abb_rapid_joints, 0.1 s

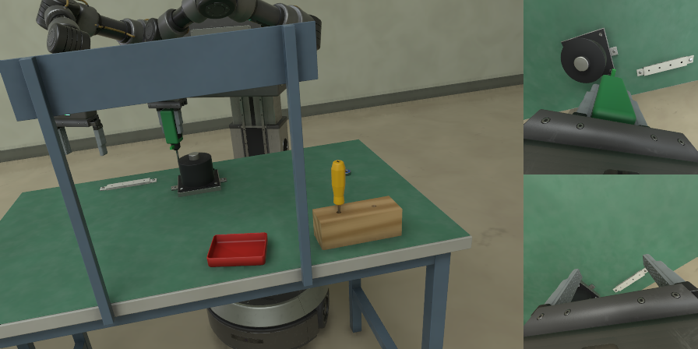R joints 116 22 -124 85 -68 26 -29, 593 -237 202, 0 0 -100, 0 -100 0, 110. L joints 117 -18 -105 104 -61 20 33, 351 -106 178, 0 0 -100, 0 -100 0, 42. Torso joints 765. Base. Camera 1483 615 575, -85 -33 -41, -32 94 -10
T_ROB_R: MoveAbsJ [116.1,21.7,-124.4,85.0,-68.1,26.0,-28.9], vmax, fine, tool0;
T_ROB_R: g_MoveTo 110.0;
T_ROB_L: MoveAbsJ [117.4,-18.0,-104.6,103.7,-61.2,19.7,33.4], vmax, fine, tool0;
T_ROB_L: g_MoveTo 41.8;
Set_torso [764.6];
Set_base [0.0,0.0,0.0];

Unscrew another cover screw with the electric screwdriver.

T_ROB_R: MoveAbsJ [116.3,21.8,-124.3,85.4,-68.1,25.9,-28.7], vmax, fine, tool0;
T_ROB_L: MoveAbsJ [118.7,-17.2,-103.5,103.1,-61.7,21.5,32.5], vmax, fine, tool0;
T_ROB_L: g_MoveTo 30.1;
Set_base [0.1,0.0,0.0];
